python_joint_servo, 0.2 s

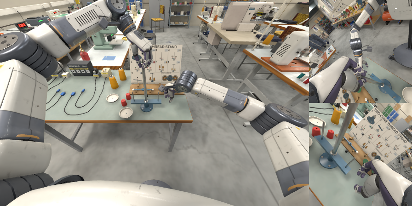R joints 73 26 -77 99 -131 71 -133, 586 -8 102, 0 0 -100, 90 43 0, 28, tips 15 25 124, 24 69 126, 6 68 125, -10 40 66, -21 39 60. L joints 106 34 -90 69 133 -88 -64, 575 135 313, 1 1 -100, 23 97 1, 6, tips 17 -34 124, 24 -53 125, 5 -57 126, -11 -43 55, -22 -42 51. Torso joints 608. Camera 127 12 558, 66 10 -74, 15 -99 0
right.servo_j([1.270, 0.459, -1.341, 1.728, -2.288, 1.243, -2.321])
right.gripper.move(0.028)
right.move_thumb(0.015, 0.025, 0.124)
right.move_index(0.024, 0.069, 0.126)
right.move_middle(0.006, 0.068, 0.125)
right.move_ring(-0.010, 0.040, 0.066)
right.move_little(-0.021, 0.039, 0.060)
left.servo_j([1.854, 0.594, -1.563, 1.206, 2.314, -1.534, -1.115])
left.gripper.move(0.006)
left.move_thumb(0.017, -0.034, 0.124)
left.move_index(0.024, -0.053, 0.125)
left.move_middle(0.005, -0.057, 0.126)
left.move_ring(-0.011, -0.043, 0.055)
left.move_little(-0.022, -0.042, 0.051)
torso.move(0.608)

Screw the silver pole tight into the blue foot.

right.servo_j([1.270, 0.459, -1.340, 1.725, -2.286, 1.241, -2.324])
right.move_ring(-0.010, 0.040, 0.065)
right.move_little(-0.021, 0.039, 0.059)
left.servo_j([1.823, 0.402, -1.539, 0.904, 2.340, -1.892, -1.582])
left.gripper.move(0.000)
left.move_thumb(0.011, -0.046, 0.119)
left.move_index(0.022, -0.045, 0.122)
left.move_middle(0.005, -0.047, 0.122)
left.move_little(-0.022, -0.042, 0.050)
